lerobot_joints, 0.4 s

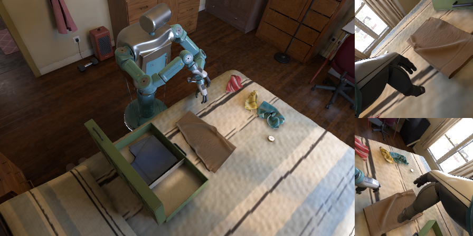R joints 97 13 -58 91 62 -92 36, 554 9 411, 0 0 -100, 84 55 0, 96, tips 16 -10 124, 21 103 125, 4 103 126. L joints 44 34 -50 114 24 -82 51, 506 140 120, -5 -6 -100, -99 9 5, 52, tips 15 -13 124, 21 -80 126, 4 -80 125. Torso joints 229. Base. Camera 1154 -902 1409, -39 48 -79, 71 70 7
{"right_j1.pos": 97.5, "right_j2.pos": 13.4, "right_j3.pos": -58.3, "right_j4.pos": 91.5, "right_j5.pos": 62.4, "right_j6.pos": -91.9, "right_j7.pos": 35.8, "right_grip.pos": 100, "right_thumb_x.pos": 15.6, "right_thumb_y.pos": -10.2, "right_thumb_z.pos": 123.7, "right_index_x.pos": 21.5, "right_index_y.pos": 103.4, "right_index_z.pos": 124.8, "right_middle_x.pos": 3.8, "right_middle_y.pos": 103.4, "right_middle_z.pos": 125.6, "left_j1.pos": 44.0, "left_j2.pos": 34.4, "left_j3.pos": -49.6, "left_j4.pos": 114.4, "left_j5.pos": 23.9, "left_j6.pos": -81.7, "left_j7.pos": 51.5, "left_grip.pos": 54, "left_thumb_x.pos": 15.1, "left_thumb_y.pos": -13.2, "left_thumb_z.pos": 124.5, "left_index_x.pos": 21.2, "left_index_y.pos": -79.9, "left_index_z.pos": 125.5, "left_middle_x.pos": 4.2, "left_middle_y.pos": -80.2, "left_middle_z.pos": 125.2, "t1.pos": 228.8, "forward.pos": 0.0, "left.pos": 0.0, "turn_left.pos": 0.0}

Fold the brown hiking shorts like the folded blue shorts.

{"right_j1.pos": 97.4, "right_j2.pos": 13.4, "right_j3.pos": -58.2, "right_j4.pos": 91.5, "right_j5.pos": 62.4, "right_j6.pos": -91.8, "right_j7.pos": 35.8, "right_grip.pos": 100, "right_thumb_x.pos": 15.3, "right_thumb_y.pos": -9.6, "right_thumb_z.pos": 123.5, "right_index_x.pos": 21.4, "right_index_y.pos": 103.2, "right_index_z.pos": 124.5, "right_middle_x.pos": 3.8, "right_middle_y.pos": 103.3, "right_middle_z.pos": 125.7, "left_j1.pos": 48.8, "left_j2.pos": 28.0, "left_j3.pos": -63.2, "left_j4.pos": 112.5, "left_j5.pos": 14.3, "left_j6.pos": -79.1, "left_j7.pos": 56.7, "left_grip.pos": 54, "left_thumb_x.pos": 15.2, "left_thumb_y.pos": -13.0, "left_thumb_z.pos": 124.5, "left_index_x.pos": 21.2, "left_index_y.pos": -80.0, "left_index_z.pos": 125.5, "left_middle_x.pos": 4.3, "left_middle_y.pos": -80.0, "left_middle_z.pos": 125.2, "t1.pos": 228.8, "forward.pos": 0.0, "left.pos": 0.1, "turn_left.pos": 0.0}
